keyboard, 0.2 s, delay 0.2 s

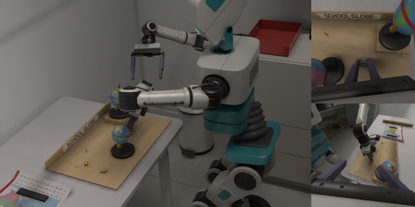R -129 1043 1965, -10 65 -75, -98 7 19, 128. L -231 1237 1800, -40 91 9, 23 0 97, 30. Base. Camera 2018, -4 52 85, 100 8 0

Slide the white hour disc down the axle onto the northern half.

L> r15 x10
